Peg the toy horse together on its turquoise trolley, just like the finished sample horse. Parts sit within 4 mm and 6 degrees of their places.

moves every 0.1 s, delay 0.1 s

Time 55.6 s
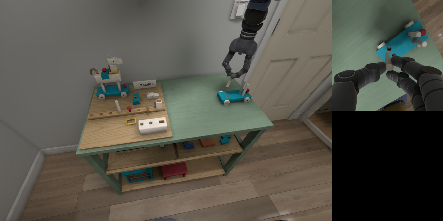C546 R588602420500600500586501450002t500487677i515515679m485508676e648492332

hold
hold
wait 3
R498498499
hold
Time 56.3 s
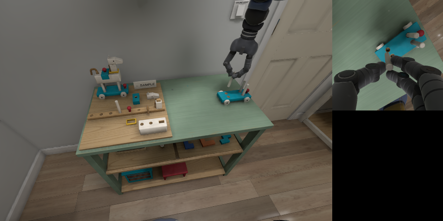C546 R588602420500600501586500450002t500487677i515515679m485508676e648492332

hold
hold
R499502499
R499507500500500499500
R499516500499500497500
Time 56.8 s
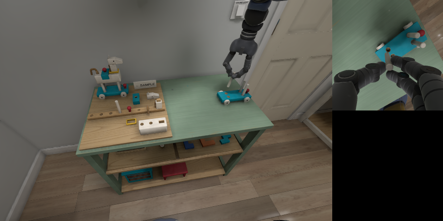C546 R588603420500600501586500450002t500487677i515515679m485508676e648492332

R498522500499500496500
R498523500500500496500
R498518499
R499512498500500499500
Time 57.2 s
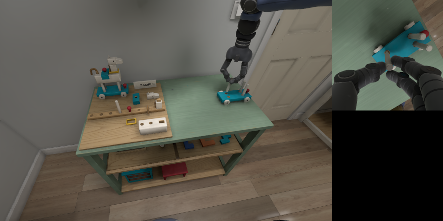C546 R588612420505600499586495450002t500487677i515515679m485508676e645495336

R499508499e498504505
R499507500
R499508499
R500509498
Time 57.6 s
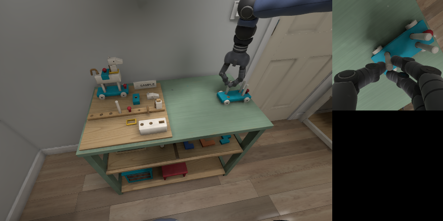C546 R588617421506600499586495450002t500487677i515515679m485508676e645497338

R500508499
R499504499
hold
hold
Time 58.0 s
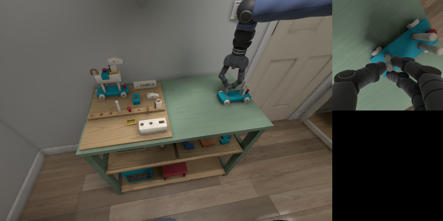C546 R588620420506600499586495450002t500487677i515515679m485508676e645499339

Rt500503499m500501501
Rt500502499i500495498
Rt500501500i500498500m500501500
Rt500499500i500501500
Rt500498500i500502500m500502499
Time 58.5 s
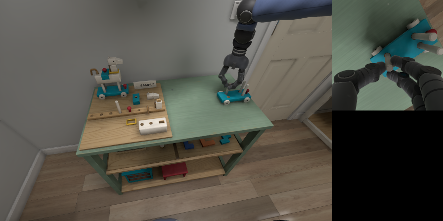C546 R588620420506600499586495450003t500486677i515515679m485509677e645499339

Rt500497500i500504500m500503500
Rt500496500i500504500m500505500
Rt500496499i500503499m500506501
Ri500500499m500506501
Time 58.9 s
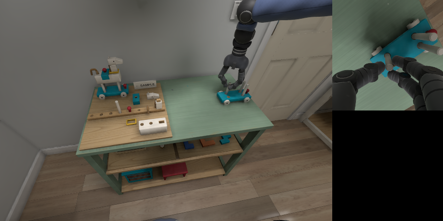C546 R588620420506600499586495450009t500483677i515518679m485511677e645499339

hold
hold
hold
R499494499m500501501
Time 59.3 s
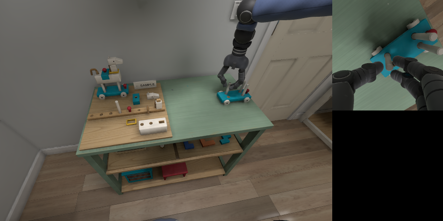C546 R588620420506600499586495450015t500480676i515519678m485517677e645499339

R499487499
R497476499
R491470497t500497500i500503500m500504500
R473477493e488488503
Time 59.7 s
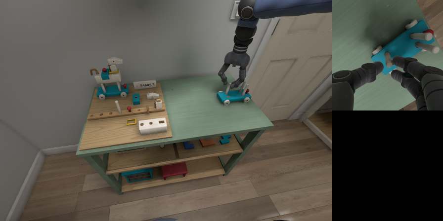C546 R588616420505600499586495450015t500480676i515519678m485518678e645497337

R456487489t500497500e481491511
R447496487500500500500e478496516
R446498486e478498517
R445499485500500501500e477499517
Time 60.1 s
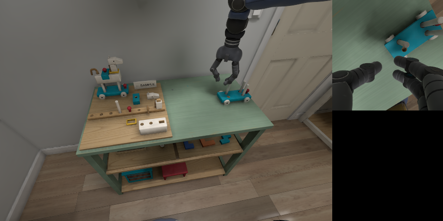C546 R575609417506600500586495450022t500477676i515521678m485521678e638492341

R445498486e475499517
R446499486e474500518
R446499486499500502500e473500518
R445499485e472500517
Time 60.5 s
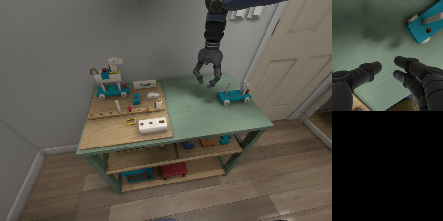C546 R552609412505600500586495450022t500477676i515522678m485522678e627490348

R445499486e470501517
R446499486500501501500e468501517
R446498486
R445499485500500501500
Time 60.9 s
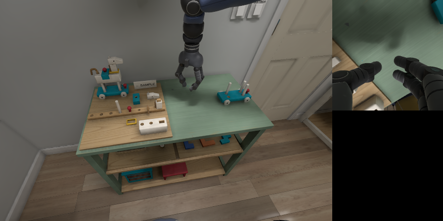C546 R527609405504600499586496449022t500477676i515522678m485522678e613489355

R446499485
R446499486e464502514
R446499486500500502500e462501512
R445499486
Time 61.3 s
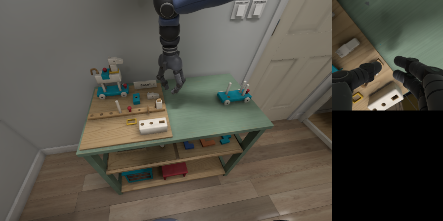C546 R507609400504600499586497449022t500477676i515522678m485522678e597489362

R446499486
R446499486
R446499486501500501500
R445498486e457503507
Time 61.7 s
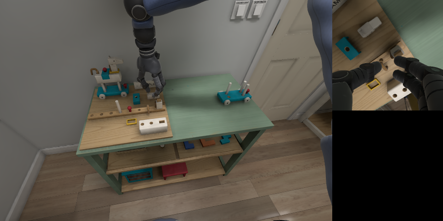C546 R481609394502600499586498449022t500477676i515522678m485522678e578490366

R446499485500501501500e456503505
R446499486e456505504
R448500486500500501500e457506503
R454499488e463505501
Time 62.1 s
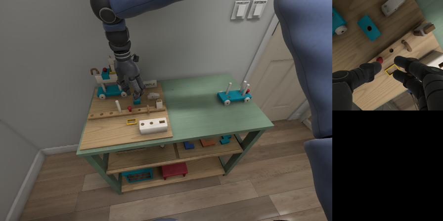C546 R458609389502600499585498448022t500477676i515522678m485522678e559491368

R463499490e470505500
R474499493500500501500e480504500
R484499495
R493499497
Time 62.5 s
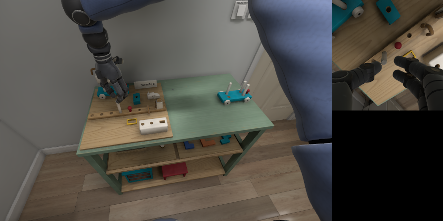C546 R443609385501600499586499448022t500477676i515522678m485522678e545492368

hold
hold
hold
hold
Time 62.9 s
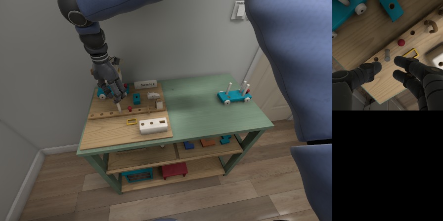C546 R441609384500600499586499448022t500477676i515522678m485522678e543492368

hold
hold
R500499500
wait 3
R499502499501500500500
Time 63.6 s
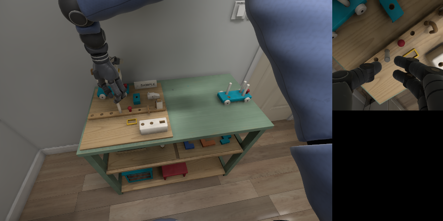C546 R441609384500600499586499448022t500477676i515522678m485522678e544492368

R499506499
R499511498
R499515499
R499516499
